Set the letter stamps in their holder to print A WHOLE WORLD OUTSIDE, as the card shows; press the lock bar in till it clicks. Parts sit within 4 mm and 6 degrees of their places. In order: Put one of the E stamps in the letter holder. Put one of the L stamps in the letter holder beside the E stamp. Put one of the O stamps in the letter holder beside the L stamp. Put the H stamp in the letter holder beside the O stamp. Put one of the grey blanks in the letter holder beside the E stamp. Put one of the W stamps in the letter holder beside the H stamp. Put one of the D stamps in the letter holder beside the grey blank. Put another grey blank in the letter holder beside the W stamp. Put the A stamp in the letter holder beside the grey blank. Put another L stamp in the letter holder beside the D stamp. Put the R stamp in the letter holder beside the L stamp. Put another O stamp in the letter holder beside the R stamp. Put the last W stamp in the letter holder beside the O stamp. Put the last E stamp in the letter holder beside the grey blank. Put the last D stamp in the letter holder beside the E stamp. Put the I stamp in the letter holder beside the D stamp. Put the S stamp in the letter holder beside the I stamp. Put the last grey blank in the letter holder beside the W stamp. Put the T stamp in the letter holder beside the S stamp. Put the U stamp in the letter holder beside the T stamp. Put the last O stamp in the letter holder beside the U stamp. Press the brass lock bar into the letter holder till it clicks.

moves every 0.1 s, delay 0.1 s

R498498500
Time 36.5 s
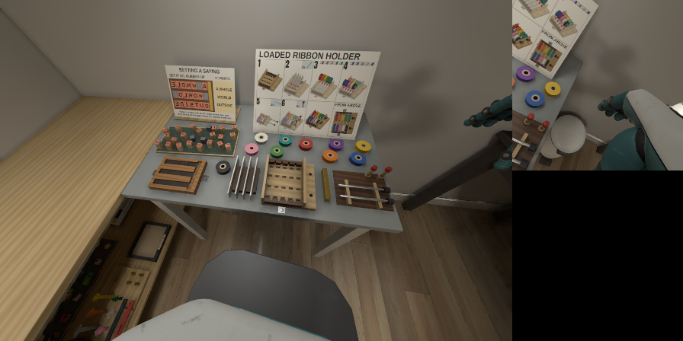C556 R610564307500600500526500597096t515488623i521606624m504606625r487607622l472604602e609503203 E515548

R498496499
R499492499e502497498
R499485499e500489498
R498479499e498479499
R498477499e496474500
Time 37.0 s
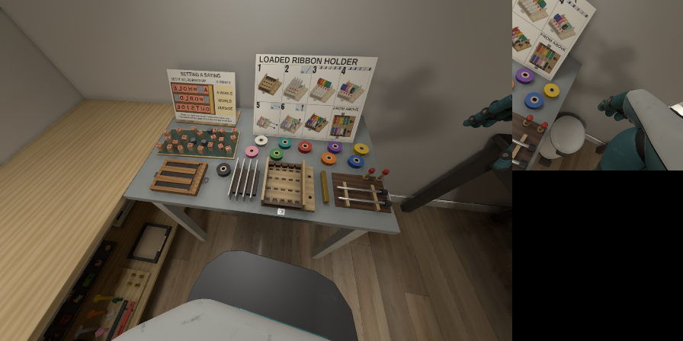C555 R610564308500600500526500597096t515488623i521606624m504606625r487607622l472604602e608502203 E515548

R498472500e494469500
R499472500e494469501
R498474500500500500500e496472500
R499477500e498475500
R499476501e497475501
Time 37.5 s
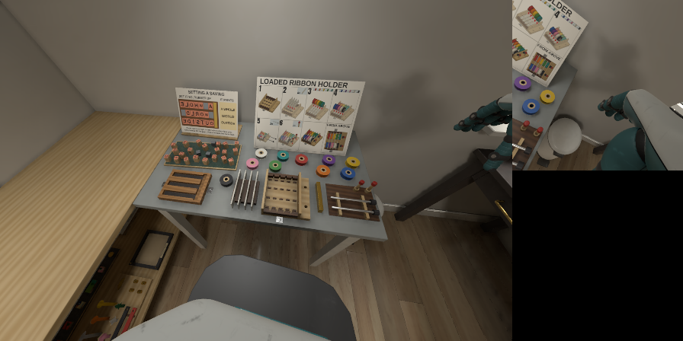C553 R611564313500600500526500597096t515488623i521606624m504606625r487607622l472604602e605499210 E515548

R499478501e498477501
R498477501e498477500
R498479500e500479500
R499478500e500479500
R499478500e500478500
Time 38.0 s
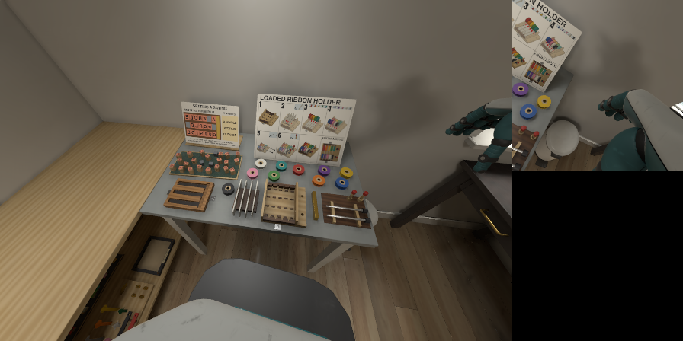C551 R612565317500600500526500597096t515488623i521606624m504606625r487607622l472604602e603496214 E515548

R499477501e500478501
R499478501e501478501
R498478501e501478501
R498478500e501479500
R499477500e500479500
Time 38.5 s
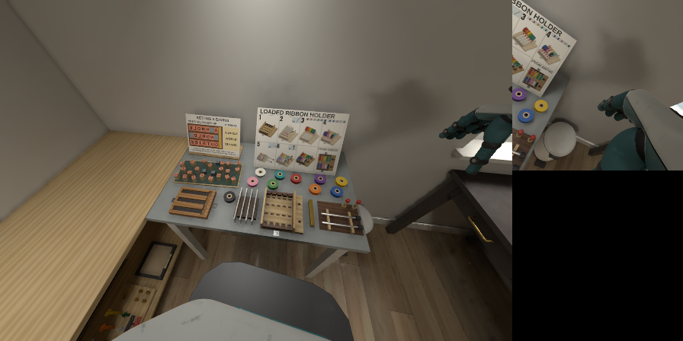C550 R613566319500600500526500597096t515488623i521606624m504606625r487607622l472604602e602494218 E515548

R499478500e501480500
R499479501e502481500
R499482501e504483500
R499486501e508487500
R498491500e507494499
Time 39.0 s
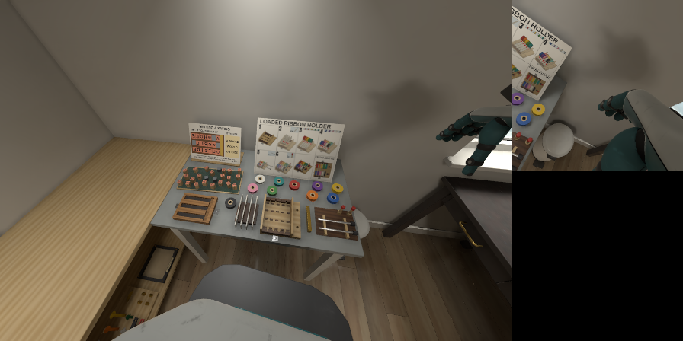C549 R614567321500600500526500597096t515488623i521606624m504606625r487607622l472604602e602494220 E515548

hold
hold
hold
hold
hold
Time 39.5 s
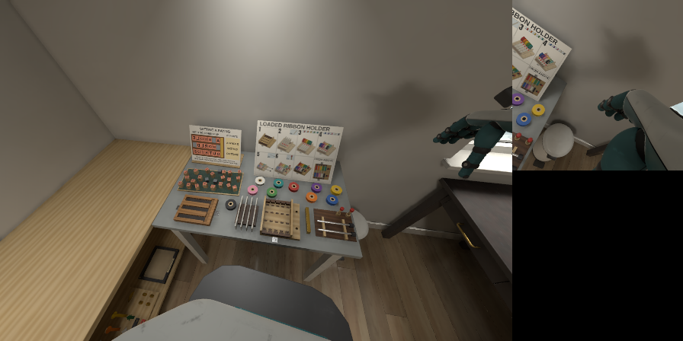C549 R613569321500600500526500597096t515488623i521606624m504606625r487607622l472604602e603495220 E515548

hold
Ri498500500m500487500r500495501
R499498500i496500500m500461491r500472499l501485506
Ri495500500m501444468r501440477l505454502
Rm502454454r502442452l507437477
Ri498500500m502478460r505467448l506454454
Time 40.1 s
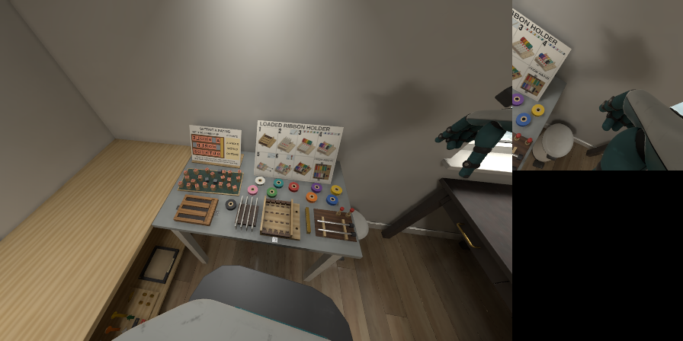C549 R613569321500600500526500597089t515488623i518605624m504578621r487587622l473595607e603495220 E515548

Rr502493468l504483460
Rr500500489l500499479
Rr500500497l501500496
Rt500509501i500491501l501500496
Rt500512501i500489501
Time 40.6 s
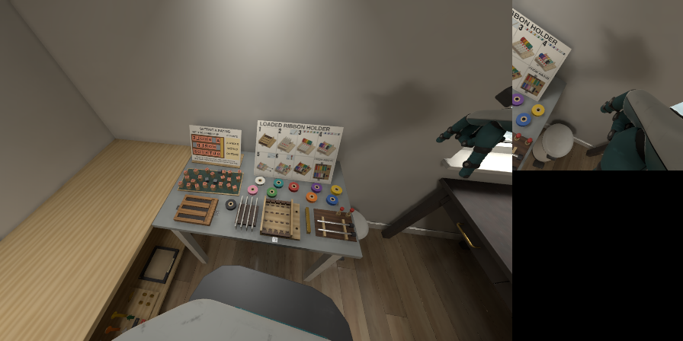C549 R613569321500600500526500597072t515488623i515605624m506544575r490540567l478539562e603495220 E515548

Rt500514501i500486501
Rt500512500i500487500
Rt500513500i500487500
Rt500513500i500488500
Rt500512500i500488500
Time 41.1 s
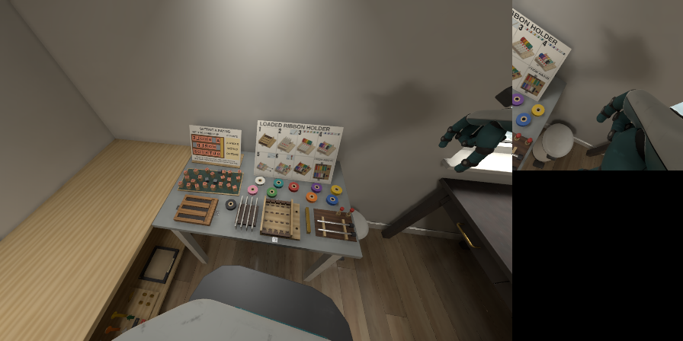C549 R613569321500600500526500597042t515507624i516585625m506544574r490540566l479539559e603495220 E515548

Rt500510500i500488500
Rt500509500i500489500
Rt500509500i500496500
Rt500499500i500499500
Rt501508498i501489498m500500498r500500498l500500499
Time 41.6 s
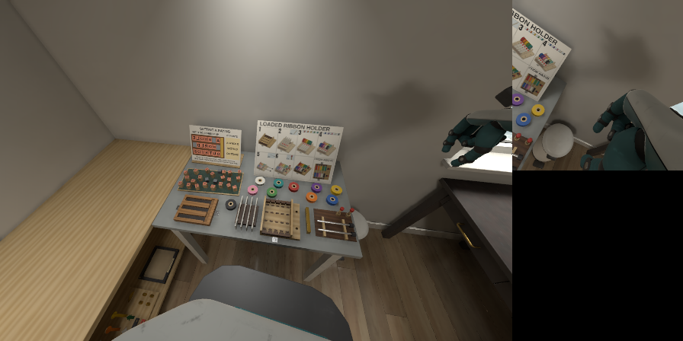C549 R613568321500600500526500597018t515523625i516568625m506544574r490540566l479539559e603495220 E515548

Rt500501500i500499500m499500500r500501500l500500501
Rt501510498i501493498m500500499r500501499l500500499
Rt499499500i499502500m500500501r500500501l500500501
Rt500505499i500495499m500500499r500500499l500500499
Rt499497501i499504501m500500501r500500501l500500501
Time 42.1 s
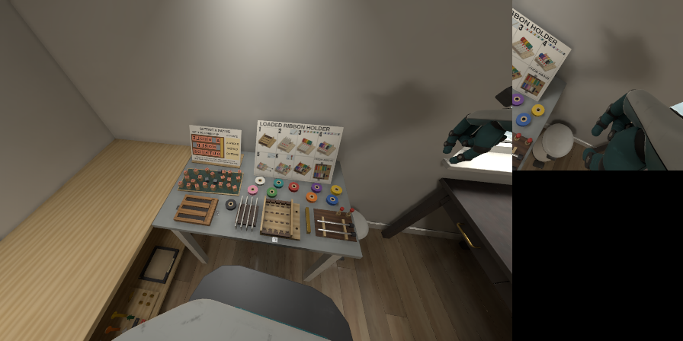C549 R613568321500600500526500597009t516529623i516562624m506544574r490541565l479539559e603495220 E515548

Ri499504501
hold
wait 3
R498497500
R497497501
R497497501
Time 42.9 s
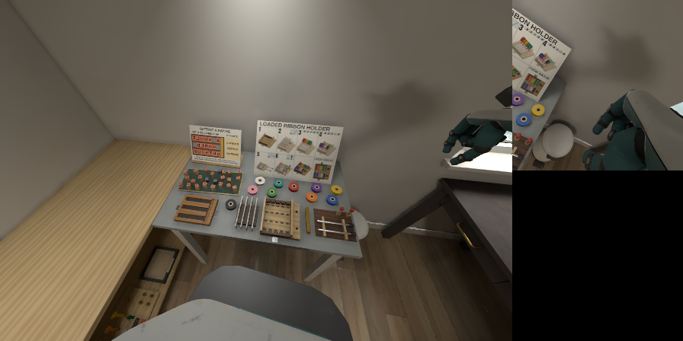C549 R613568321500600500526500597013t515527624i515566625m506544574r490541566l478539560e603495220 E515548

hold
hold
hold
B500501503
B500502509
B501503516
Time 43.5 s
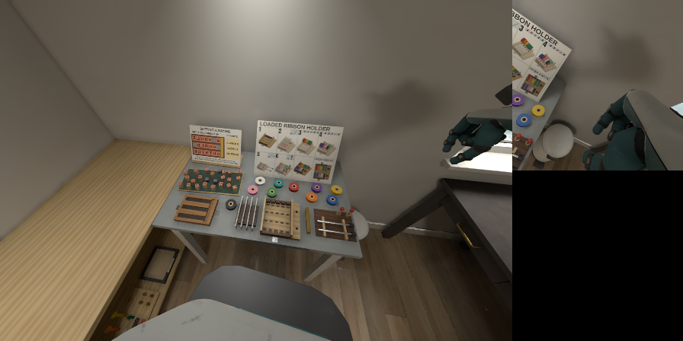C549 R613568321500600500526500597013t515527624i515566625m506544574r490541566l478539560e602494221 E515548

B501505524
B501507532
B501508540
B502509546
B502511553
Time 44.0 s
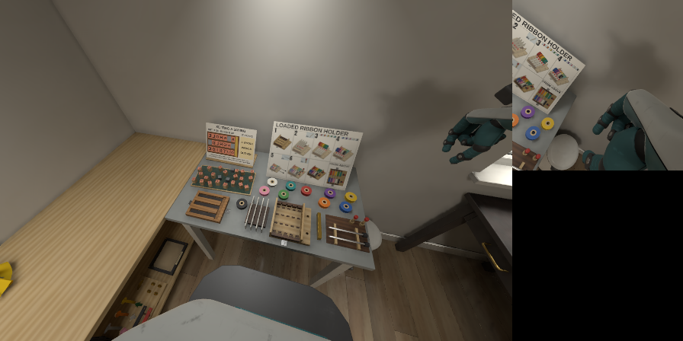C549 R613568321500600500526500597013t515527624i515566625m506544574r490541566l478539560e602494221 E515548

B502512559
B502513564
B502514569
B502515573
B502516577
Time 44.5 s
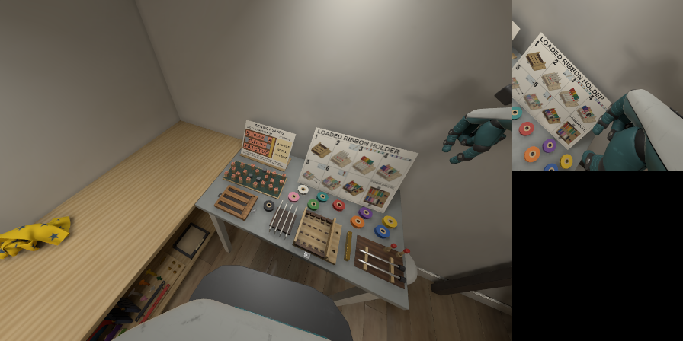C549 R613568321500600500526500597013t515527624i515566625m506544574r490541566l478539560e602494221 E515548

B502517580
B502517582
B503517582
B503517583
B502517582
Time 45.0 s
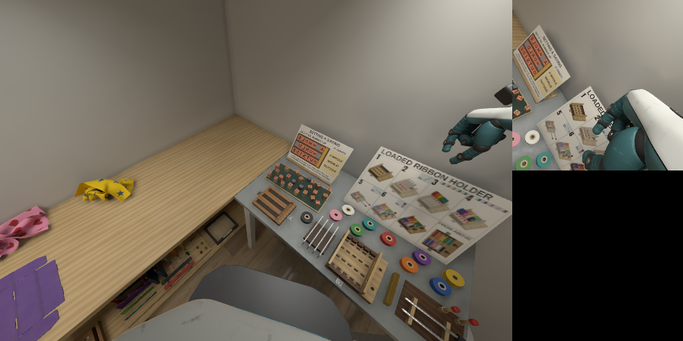C549 R613568321500600500526500597013t515527624i515566625m506544574r490541566l478539560e602494221 E515548

R499498499 B502517582
B502516579
B502516575
B502515573
B502514568
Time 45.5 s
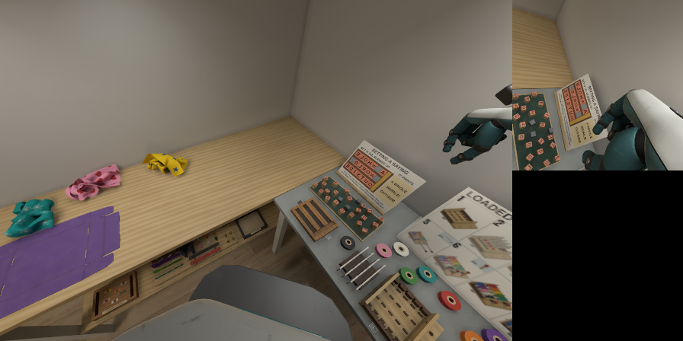C549 R613568321500600500526500597013t515527624i515566625m506544574r490541566l478539560e602494224 E515548

B502513564
B502512557
B502511552
B501509546
B501508538
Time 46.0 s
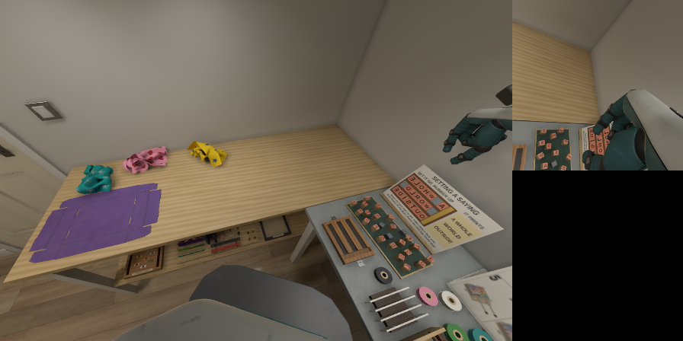C549 R613568321500600500526500597013t515527624i515566625m506544574r490541566l478539560e602494220 E515548

B501506530
B501505523
B501503516
B500501507
hold
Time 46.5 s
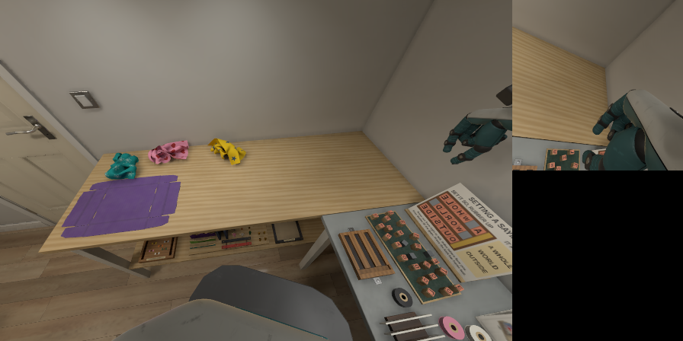C549 R613568321500600500526500597013t515527624i515566625m506544574r490541566l478539560e603494220 E515548

hold
hold
hold
hold
hold
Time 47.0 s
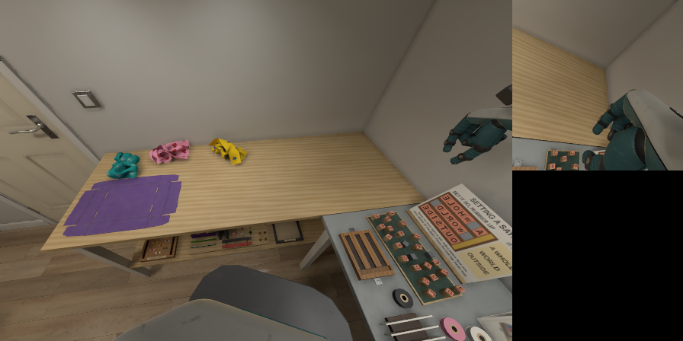C549 R613568321500600500526500597013t515527624i515566625m506544574r490541566l478539560e602494220 E515548

hold
hold
E496500
E479502
E450506
E416510
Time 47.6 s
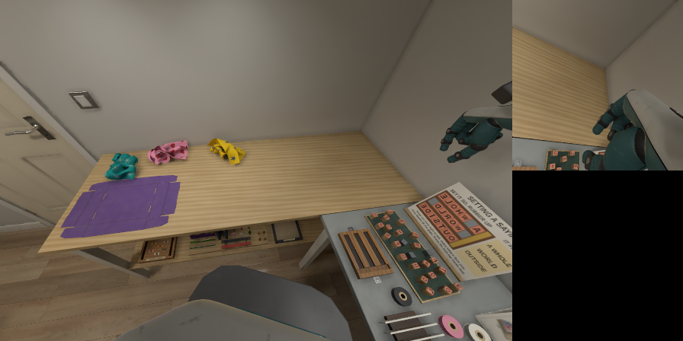C549 R612568322500600500525500597013t515527624i515566625m506544574r490541566l478539560e602494221 E514549

E386514
E366516
E360516
E367515
E389513
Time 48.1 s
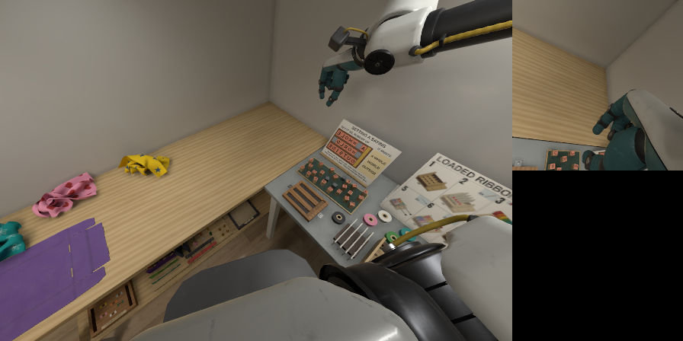C553 R540566371500600500466500594013t515527624i515566625m506544574r490541566l478539560e589493282 E480553

E421509
hold
hold
hold
hold
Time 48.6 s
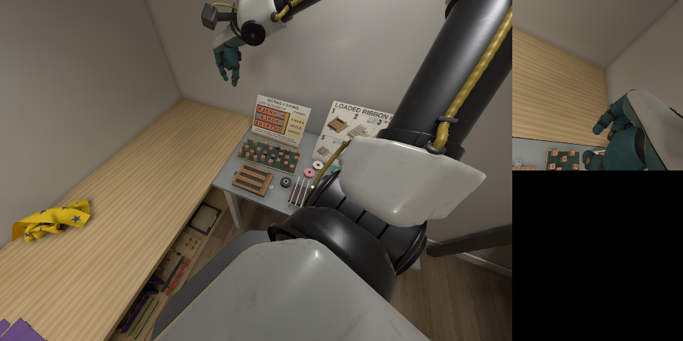C556 R479565376500600500431500572013t515527624i515566625m506544574r490541566l478539560e560492314 E456555

hold
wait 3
R500499500
R501499502
R502500504501500500500
R504501507502501500500
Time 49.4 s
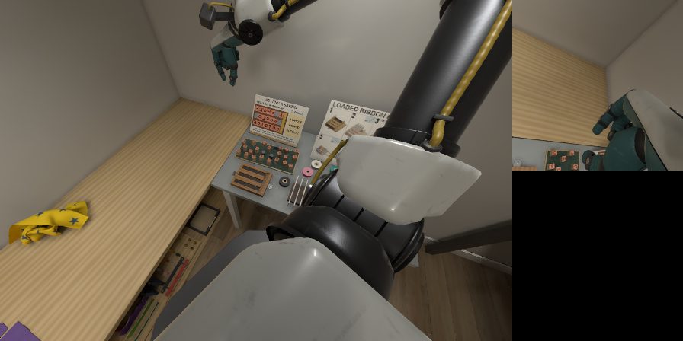C556 R479566377500600500430500572013t515527624i515566625m506544574r490541566l478539560e560492315 E456555

R507502510502501500500
R509503512502501500500
R510504514503501500500
R511506516503502500500
R514508518503503500500
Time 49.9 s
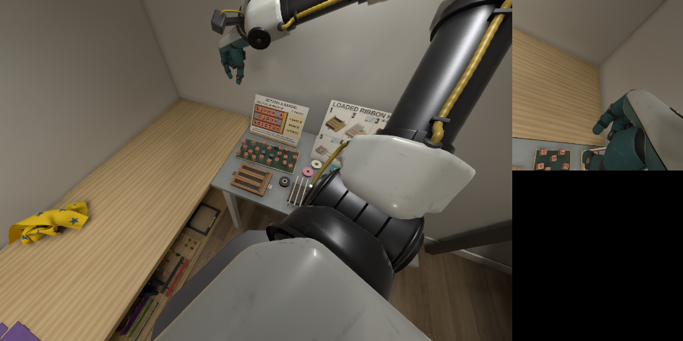C556 R483568383499600504432497573013t515527624i515566625m506544574r490541566l478539560e566500319 E456555

R516510520503503499500
R518513522504504499500
R519516522504505499500
R521518522504506499500
R523520522504507499500
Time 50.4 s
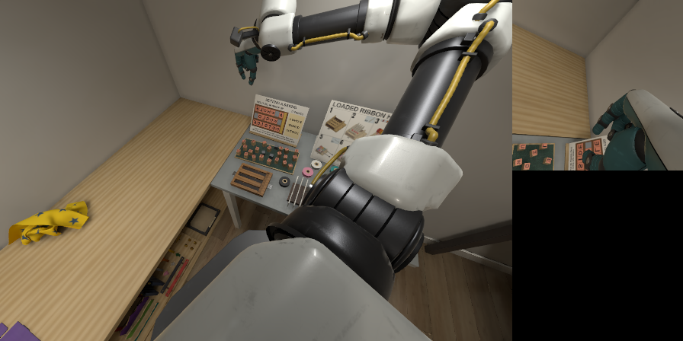C556 R493575395501600510437493577013t515527624i515566625m506544574r490541566l478539560e574517325 E456555

R524524521504508499500
R525528520503509498500
R526531518503510497500
R527534516502511497500
R527536512501512497500
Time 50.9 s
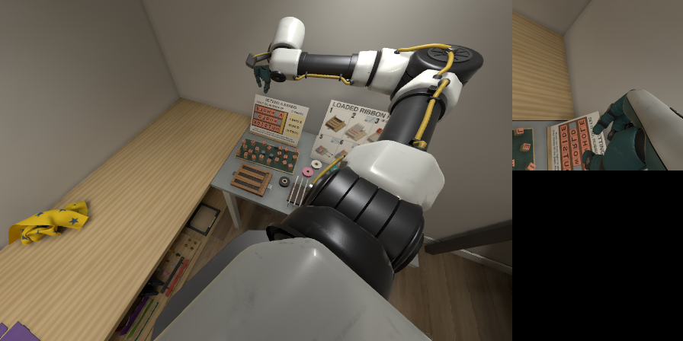C556 R507591407506599515450490586013t515527624i515566625m506544574r490541566l478539560e580542328 E456555

R527539510501512497500e501556495
R526540506501513497500e500556493
R526542503500515497500
R525541499499515497500
R523543495498516497500
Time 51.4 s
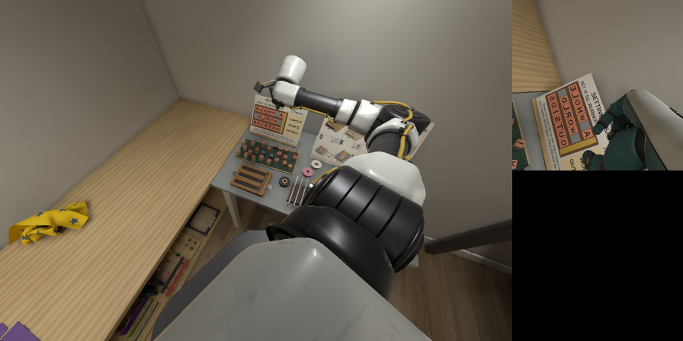C556 R520610411513598513470491595013t515527624i515566625m506544574r490541566l478539560e580570325 E456555

R521541492498516497500
R519540490498516497500
R517538487498515496500
R514536485498514497500
R512532485498513497500
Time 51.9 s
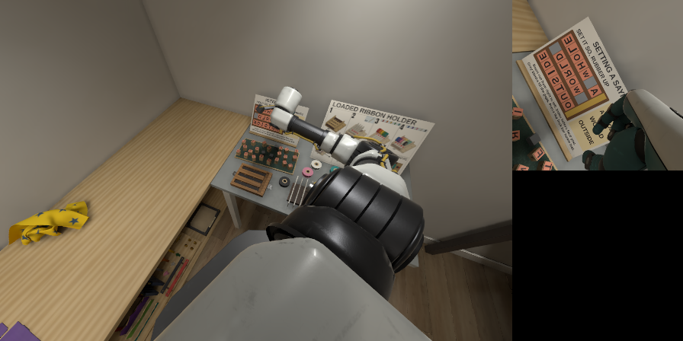C556 R533635406521598503500497600013t515527624i515566625m506544574r490541566l478539560e575592317 E456555

R510528485498512497500
R507525484498511497500
R505521485499509497500
R503517487499507498500
R503513490499505498500
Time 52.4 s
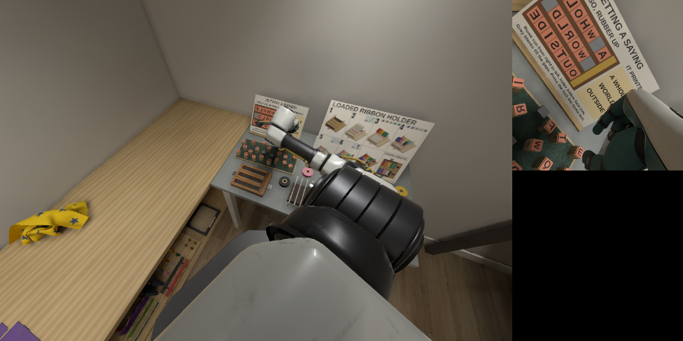C556 R538649398525597496520499598013t515527624i515566625m506544574r490541566l478539560e569605310 E456555

R502508493499504498500
R500504495
hold
hold
hold
R509504503
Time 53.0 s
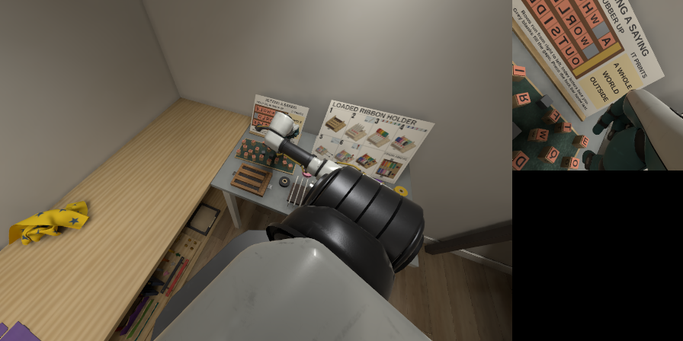C556 R539653395527596493525500597013t515527624i515566625m506544574r490541566l478539560e566609308 E456555

R520512507
R530525510
R532534511
R525532508
R514525504
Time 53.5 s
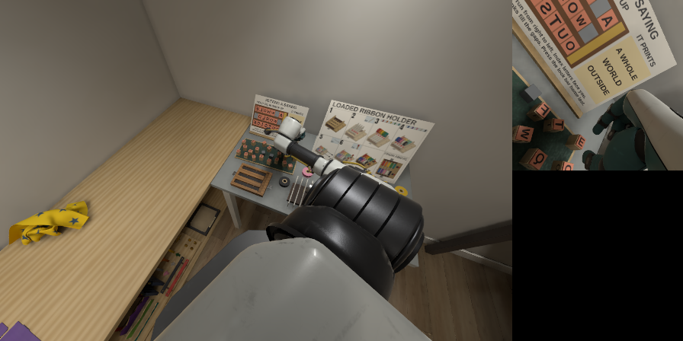C556 R548661399527596493525500597013t515527624i515566625m506544575r490541566l478539560e569607308 E456555

R505512501
R501503500
R500499499
hold
R499499499
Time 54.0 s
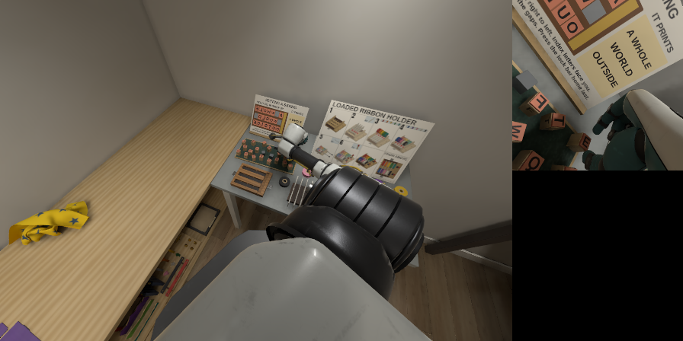C556 R554670401527596493525500597013t515527624i515566625m506544575r490541566l478539560e568609307 E456555

R499504500
R499510500
R500511499
R499508499
R499503500
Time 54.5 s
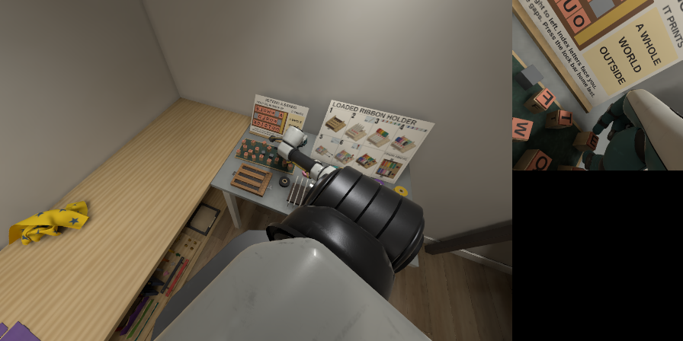C556 R554674401527596493525500597013t515527624i515566625m506544575r490541566l478539560e565611306 E456555

hold
hold
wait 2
Rt500505500i500496500
hold
Ri500496500
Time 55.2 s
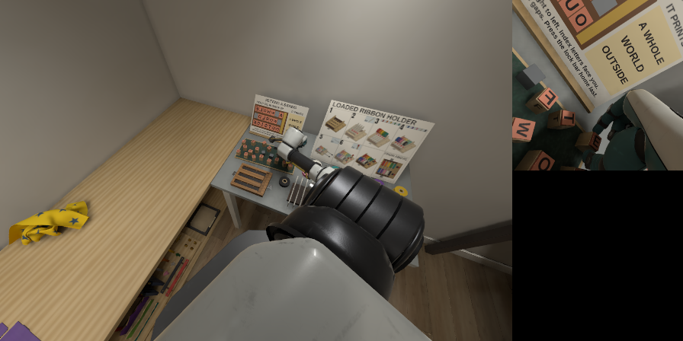C556 R554675401527596493525500597010t515529624i515564625m506544574r490541566l478539560e564612306 E456555

Rt500499500i500499500
Rt501505498i501494498m500500499r500500499l500500499
Rt501512496i502488496m500500497r500500497l501500497
Rt502517495i503484495
Rm500500497r500500497l501501497
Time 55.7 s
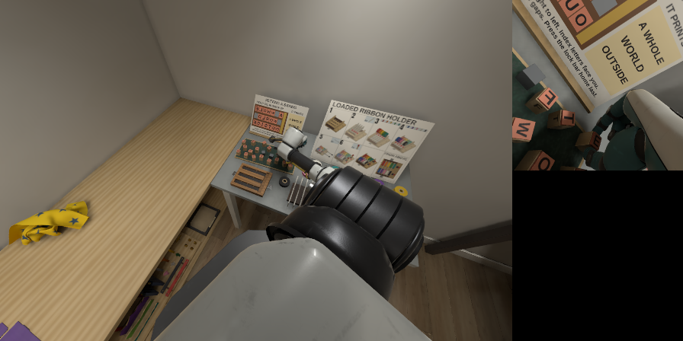C556 R554675401527596493525500597006t515531624i516562625m506544573r490541564l479539558e564611306 E456555

Rm500500497r500500497l501500497
Rm500500497r500500497l501500498
R499496499m500500497r500500497l500500498
R499486499m500500497r500500497l500500498
R499476499500499500500
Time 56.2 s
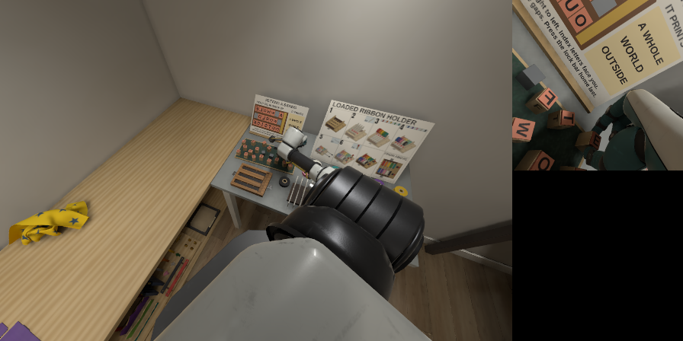C556 R554674401527596493525500597006t515532624i516562625m506544568r490540560l479539554e564611306 E456555

R493472497500492500500m500500497r500501497l500501498
R485474493500482500500
R474481488500468500500m500500497
R465490484499457500500m500501498r499501499l500501499
R461496482499452500500
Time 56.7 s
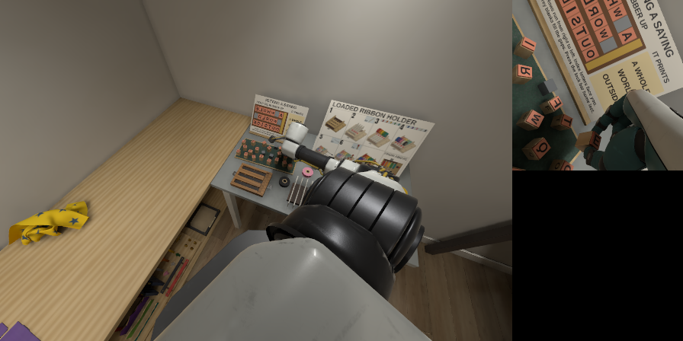C556 R546663398528596503491500600006t515532624i516562625m507544564r491541557l479541552e577601306 E456555

R460497483500451501500
R463497484500454501500r500502499l500501499
R466497486500458501500
R470498488500462501500
R473498490500466501500
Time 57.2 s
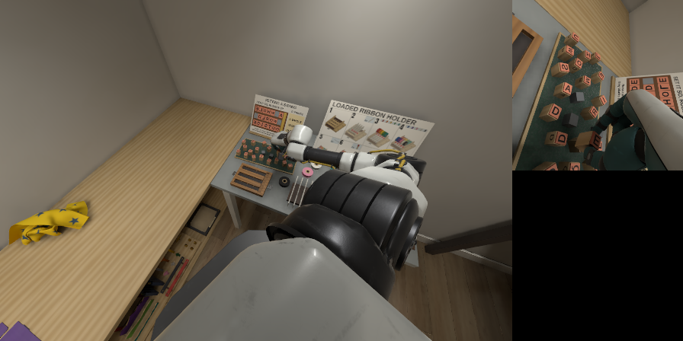C556 R527662390517596522420500561006t515532624i516562625m507545563r490543556l478542551e586590307 E456555

R476498491499469500500
R476498490499469500500
R476498490500469501500
R475499490500468501500
R472499490499464500500
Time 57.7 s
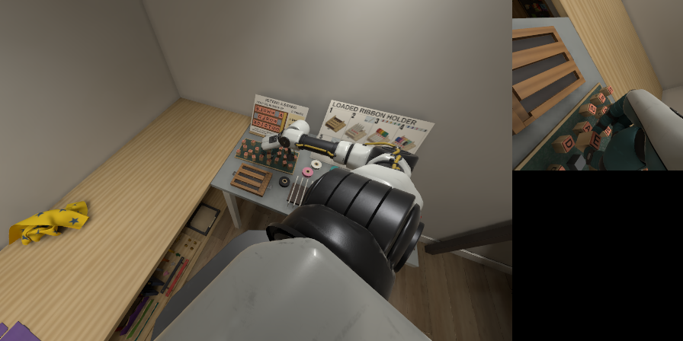C556 R514663385503596528400501507006t515532624i516562625m507545563r490543556l478542551e583589311 E456555

R468499489499459500500
R464499487500455501500
R462500486500453501500
R462502487499452500500
R462506488499453499500
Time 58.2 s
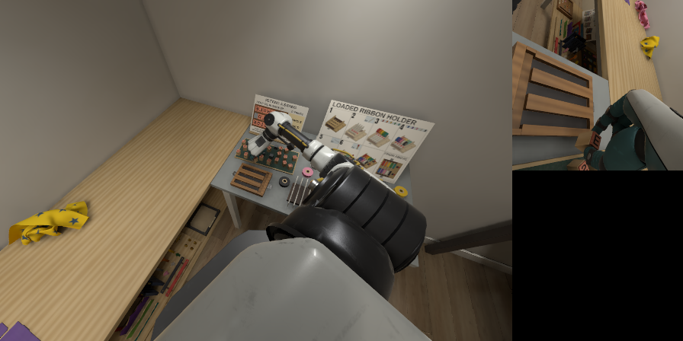C556 R498663380483596523419500441006t515532624i516562625m507545563r490543556l478542551e561605317 E456555

R468511489500461499500
R482517492500478499500
R495518496t503515495
R501510498
R502501499500500499500
